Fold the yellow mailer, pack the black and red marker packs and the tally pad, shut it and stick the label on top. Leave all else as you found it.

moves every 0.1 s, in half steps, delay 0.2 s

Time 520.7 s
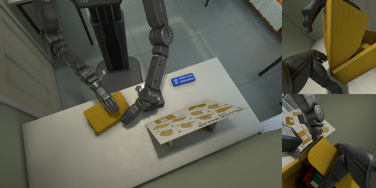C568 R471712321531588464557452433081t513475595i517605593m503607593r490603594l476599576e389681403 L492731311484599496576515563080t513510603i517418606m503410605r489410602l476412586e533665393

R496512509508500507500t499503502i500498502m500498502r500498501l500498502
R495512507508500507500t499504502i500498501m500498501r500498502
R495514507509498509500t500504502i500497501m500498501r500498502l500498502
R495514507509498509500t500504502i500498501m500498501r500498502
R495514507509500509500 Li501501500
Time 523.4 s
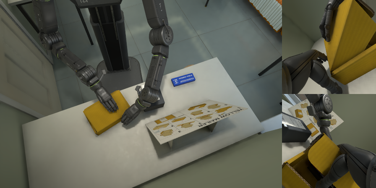C568 R468719325520596478562470427081t512490602i517593602m503595602r489592601l476589585e388680400 L492731311484599496576515563080t513510603i517420606m503410605r489410602l476412586e533665393

Ri500498501m500498501r500498500 Li501498500
Ri500497501 Li501499500
Rr500498500
Rt500502501i500497501m500499501l500499501 Li501500500
Li501499500
Rr500498501
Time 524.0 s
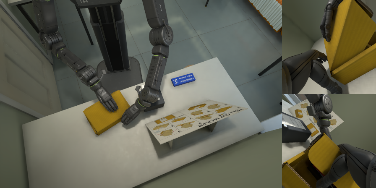C568 R468719325520595478562470427081t512492603i517592602m503592603r489589602l476587586e388680400 L492731311484599496576515563080t513510603i517420606m503410605r489410602l476412586e533665393

Rt501504501 Li501500500
Rm500499500 Li501500500
Rr500499500
Rt501507503i500491504m500493502l500497502
Rl500496502
Rr500498501 Li500499500
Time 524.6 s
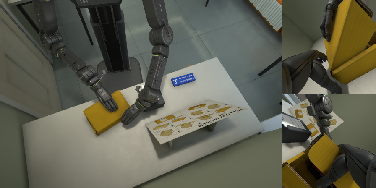C568 R468719325520595478562470428081t512492603i517592602m503592604r489589602l476586587e388680400 L492731311484599496576515563080t513510603i518420606m503410605r489410602l476412586e533665393

Rt500507502
Rr500499500
Li500499499
Rt500504501
hold
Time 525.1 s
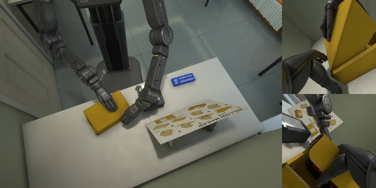C568 R468719325520595477562469428081t513495605i517589604m503589605r489588602l477582589e388680400 L492731311484599496576515563080t513510603i517419606m503410605r489410602l476412586e533665393

Li500501501
Li500502501
Li500497500
Li501493498
Li501492497
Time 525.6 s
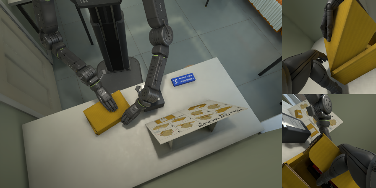C568 R468719325520595477562469428081t513495605i517589604m503589605r489587602l477582589e388680400 L491731311484599496576515563080t513510603i517419606m503410605r489410602l476412586e533665393

Li500495498
hold
hold
Rt499503501r500499500
hold
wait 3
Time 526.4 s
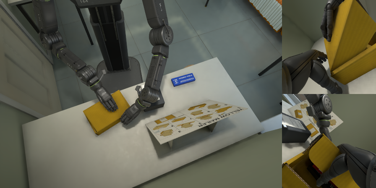C568 R468719325520595477562469428081t512495605i517589604m503589605r489587602l477582589e388680400 L492731311484599496577515563080t512510603i518410604m503410605r489410602l476412586e533665393

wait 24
Rt498503501i501495502m501496501r500499500
hold
hold
hold
hold
hold
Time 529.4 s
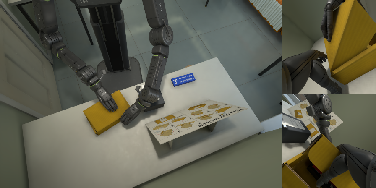C568 R468719325520595477562470427080t511494605i518587605m504587606r489586602l477582589e388680400 L491731311484599496577515563080t512510603i518410604m503410605r489410602l476412586e533665393

Rt500504501i500497501m499497500r500499500
hold
hold
Rt501504501m500498500r500499500
hold
Rr500499500
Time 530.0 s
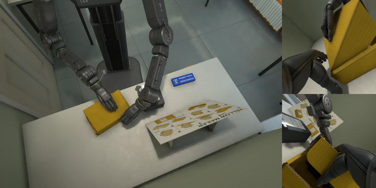C568 R468719325520595477562470427079t512495605i518587605m503587606r490585602l477582589e388680400 L492731311484599496577515563080t512510603i518410604m503410605r489410602l476412586e533665393

Rr500499500
hold
Rr500499500
hold
hold
hold
Rr500498500
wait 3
R499500503504500503500e497494486
R499502503507498505500e495492482
R497504504508498507500
R498506505508498507500i499498501r500497501
R498506505508498507500
R499504503508500507500
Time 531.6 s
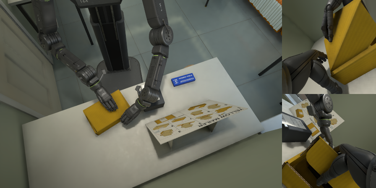C568 R468719325518596480563473427079t513495605i518587605m503587605r490583602l477582589e387679398 L492731311484599496577515563080t512510603i518410604m503410605r489410602l476412586e533665393

R499504503509500509500i500498501m500497501r500499500l500499500
R499504503508500507500
R499504503505500506500m500498500
R499504503t499504501
hold
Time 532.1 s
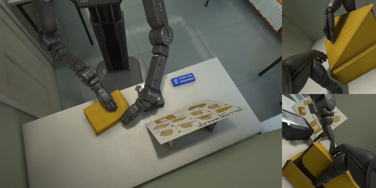C568 R467720326513598486565481426078t513495605i517587605m503586606r489582602l477581589e388679396 L491731311484599496577515563080t512510603i518410604m503410605r489410602l476412586e533665393

hold
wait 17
R499504503504500503500
R497504504t498505501i501497501
R496506506
R495506507504500503500
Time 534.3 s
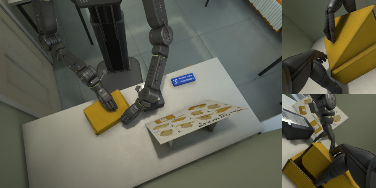C568 R467720326512598486565481426079t513495605i517587605m503587605r489582602l477581589e388679396 L491731311484599496577515563080t512510603i517410604m503410605r489410602l476412586e532665393

R494506510504500504500
R494504510508500507500
R494504510508500507500
R494504510511498508500t500504501m501495501
R493506513512498510500t501506502i500493502m500495501
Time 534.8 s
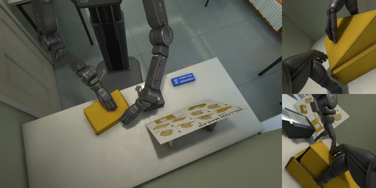C568 R466721327510599489565485426080t512496605i518588605m503588605r489583602l477581589e388679396 L492731311484599496577515563080t512510603i517410604m503410605r489410602l476412586e533665393

R493506513513500513500t501507502
R493508513517500516500t501508501i500492502
R495508512520500517500t500509501i500492502m500493501
R496508509516500514500t500509501i500491502m500491501r500498500
Rt500508501i500492502
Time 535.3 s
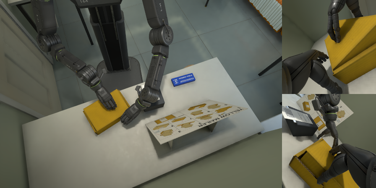C568 R465722329503600497566496425076t513500606i518587605m503591605r489582602l477581589e389678393 L492731311484599496577515563080t512510603i517410604m503410605r489410602l476412586e533665393

Rt500509501m501491501r500498500
Rt500510501i500492502
Rt500511501i500491502m501491501r500498500l500500501
Rt500512501
Rt500513500i500490501m500491501
